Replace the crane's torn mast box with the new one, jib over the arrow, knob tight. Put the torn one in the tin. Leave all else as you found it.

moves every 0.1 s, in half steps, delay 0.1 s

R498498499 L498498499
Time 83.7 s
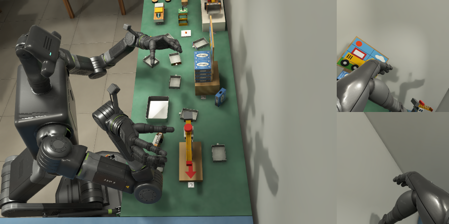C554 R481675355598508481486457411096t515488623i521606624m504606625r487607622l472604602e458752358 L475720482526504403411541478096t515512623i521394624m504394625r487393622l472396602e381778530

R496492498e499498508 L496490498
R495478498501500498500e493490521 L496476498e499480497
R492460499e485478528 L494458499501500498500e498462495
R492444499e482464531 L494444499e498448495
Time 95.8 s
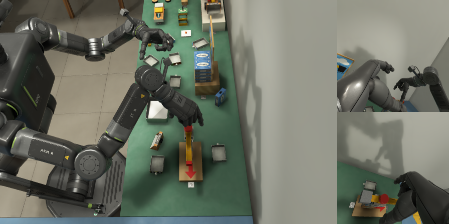C554 R494720402500600500593500463061t515495625i515598625m506543575r490540566l479539560e422707360 L469695461500509400408538504086t515505624i524406626m506401625r490460566l478461560e388750531

Rt500510500i500489500 L519508471535492515500t500488500i500512500m500512500
Rt500509500i500495500 L517516472537492516500t500488500i500506500m500512500
Rt500505500i500496500 L515524476538492517500t500494500i500505500m500506500
Rt499500500i499500500 L512530479538492517500t500496500i500503500m500505500
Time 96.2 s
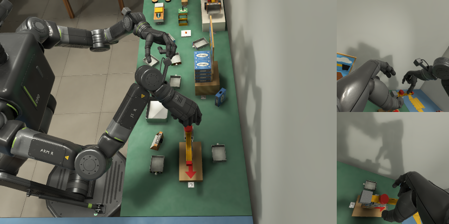C554 R494720402500600500593500463041t515508625i515586625m506543575r490540566l479539560e422707360 L473699456502531405404527507058t515490624i524418625m506417625r490460566l478461560e395741536

Rt500508500i500490500m500500498r500501499l500500499 L510534483537492516500t500501500i500501500m501500500
Rt500501500i500498500m500501500r500501500l500500499 L509538484537494514500t500490499i500505499m500506499r500500499l501500499
Rt501507500i501493500m500500499r500500499 L509540484537494516500t500498500i500501500m500502500r500499500l501500500
Rt500498500i500503500m500500501r500500501l500500501 L507538484537492516500t500494500i500504500m500504500r500499500
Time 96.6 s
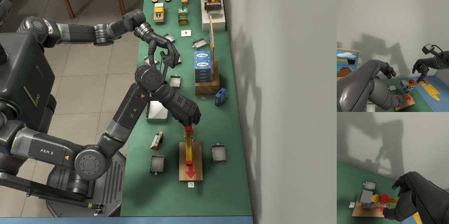C554 R494720402500600500593500463034t515512625i515580626m506544574r490540566l479539559e422707360 L476708453501556417401513507047t515484624i524422625m506421625r490460565l479461559e403732537

Ri500503500 L508536482537492516500t500502500i500499500m500499500r500500501
L507532484534494513500m500499500
L506526487526496511500i500498500
Rr500500499 L501518492518496508500
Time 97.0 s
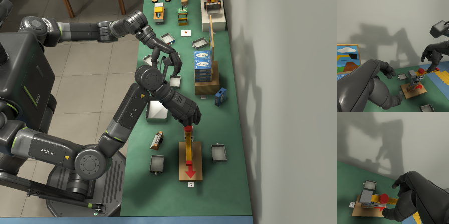C554 R494720402500600500593500463037t515511625i515583626m506543574r490540567l478539560e422707360 L477715451499571430400503505049t515485624i524421625m506421625r490460566l479461560e408728534

L500508496
hold
hold
hold
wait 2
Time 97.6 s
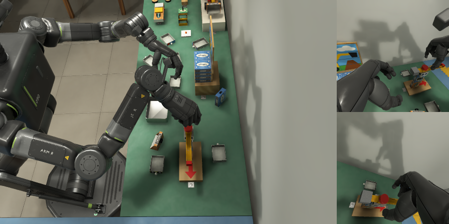C554 R494720402500600500593500463038t515510625i515583626m506543574r490540566l478539560e422707360 L478717451498575434400500503049t515486624i524421625m506421625r490460566l479461560e410726532

L496496498
hold
L496496498
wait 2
R498508499t500504500i500495500
R501520498
R501530498t500504500i500495500e494512493
R502532496t500504500i500495500 L498498499502500501500
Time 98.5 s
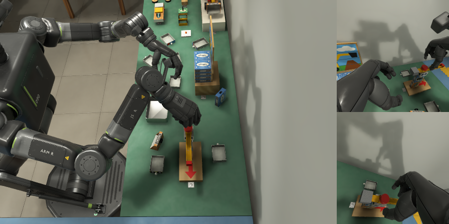C554 R494722402500600500593500463033t515513625i515579626m506543574r490540566l478539560e422708360 L477717451498575434400500503049t515486624i524421625m506421625r490460566l479461560e410726532

R501528498i500495500
R499524497t500504500i500495500
R498520499t500505500i500495500
R498518499t500505500i500495500
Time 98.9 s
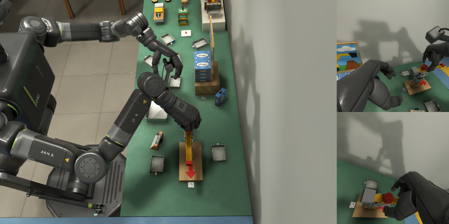C554 R494728402500600500593500463026t515517625i515574626m506543574r490540566l478539560e421711359 L477717451498576435400500503049t515486624i524421625m506421625r490460566l479461560e411725532

R498510499t500505500i500494500
Rt500505500i500494500
Rt499506500i499499500
Rt500506499
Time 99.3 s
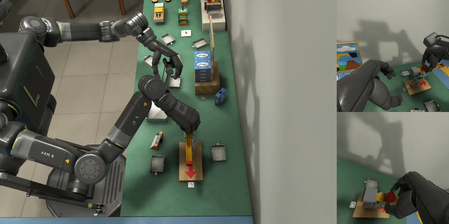C554 R494730402500600500593500463016t515524625i515568626m506543574r490540566l478539560e420712359 L477717451498576435400500503049t515486624i524421625m506421625r490460566l479461560e411725532

Rt500506499
Ri500493499l500500499
Rt501512497i502483496m500500497r500500498l501500498
R498498499502496501500t502520494i504476492r500500497l501500497
R498498499502466501500t502522492i504475491m500500497r500500497
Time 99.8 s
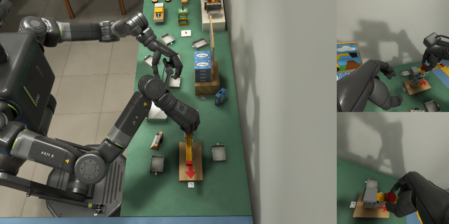C554 R494731402500600500593500463012t515528624i515567626m506543574r490540565l479539559e420712359 L477717451498576435400500503049t515486624i524421625m506421625r490460566l479461560e411725532

R496498500501432498500t502523492m500500497r500500497l501500497
R496498500501410498500m500500497r500500497
R496498498501404498500m500500497r500500497l500500498
R498498499500404500500m500500497r500500497l500500498
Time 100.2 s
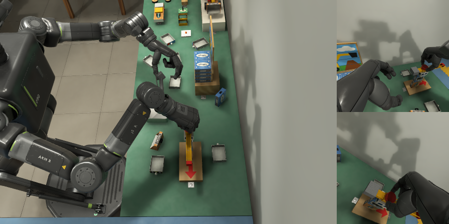C554 R494731402500600500600500506011t515529624i515566626m506544569r490540561l479539555e416714350 L477717450498576435400500503049t515486624i524421625m506421625r490460566l479461560e411725532

R498496499500410500500 L498498499
R497496501503438499500m500500497r500501498l500501498
R497496501503472499500
Rm500500497r500501498l500501498
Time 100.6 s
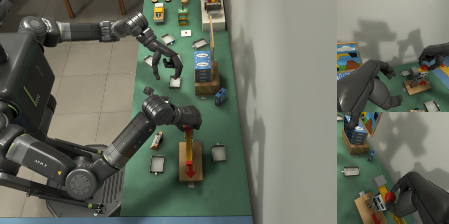C554 R494731402500600500586500552011t515528624i515566625m506544566r490540558l479540553e416713348 L477717450498576435400500503049t515486624i524421625m506421625r490460566l479461560e411725532

hold
Rm500501499r499501499l500501499
hold
hold
Rr500502499l500501500
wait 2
Rt500512497i502487497r500499500
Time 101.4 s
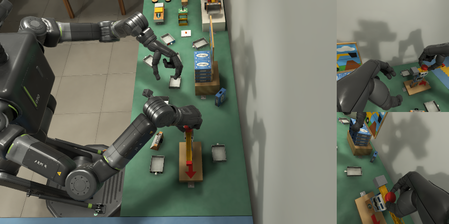C554 R494731402500600501584500554012t515528624i515566626m506544563r490543556l478542551e415713347 L477717450498576435400500503049t515486624i524421625m506421625r490460566l479461560e411725532

R494496499t501500500i500499500
R490496498t500499500i500501500
R487496494t500498500i500501500
R484496491t500498500i500500499
R480496491t500497500i501500499
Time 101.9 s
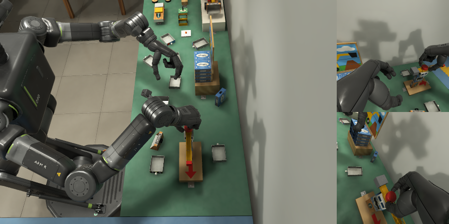C554 R493730401500600501584499554017t515527624i514572626m506545563r490542556l478542551e415713347 L478717450498576435400500503049t515486624i524421625m506421625r490460566l479461560e411725532

R467498501t500492500i501503499m500499504r500498502l500499501e491502481
R454498510t500492500i502501499m500500506r500499506l501498505
R451498496i502497499m500500506r500499505l500499503
R462498472i501495499m500500506l501499505
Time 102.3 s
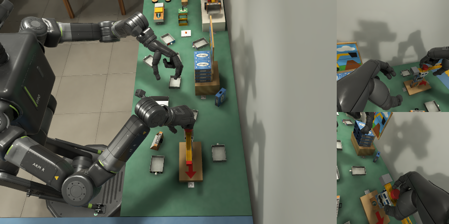C554 R487730402500600501584499554028t515519624i515580625m506544568r490541560l478540554e413714343 L478717451498576435400500503049t515486624i524421625m506421625r490460566l479461560e411726532

R490498454i500496499m500499505r500500502l501499504
R517498451r500500502
R540498465i499499500r500500502
R548500491i498505501r500500502l500500501
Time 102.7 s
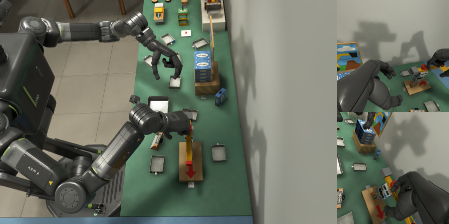C554 R486730395500600501584499554023t515518624i517570624m506543574r490540563l479539558e410715338 L477717451498576435400500503049t515486624i524421625m506421625r490460566l479461560e411726532

R534502526i498508502r500500502
R513500550i498512502r500500502
R481500557i499515502
R456500555500496500500i499515502
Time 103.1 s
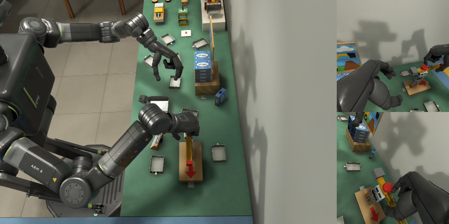C554 R492730395500600500585500552025t515518624i514573625m506543574r490540565l479539559e413713342 L478717449497576435400500504049t515486624i524421625m506421625r490460566l479461560e411726532

R444500528i502501501
R458496481i502495501
R488498453i501494500
R518500449i500492499
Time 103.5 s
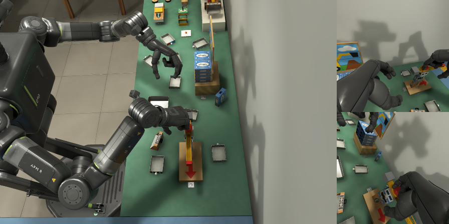C554 R484730400500600500584500554031t515517624i516584626m506543574r490540566l479539559e411715341 L477717451498575434400500503049t515486624i524421625m506421625r490460566l479461560e411726533

R543500462i499492499
R555500481i497499499
R539502520i497508501
R516502547i496512502
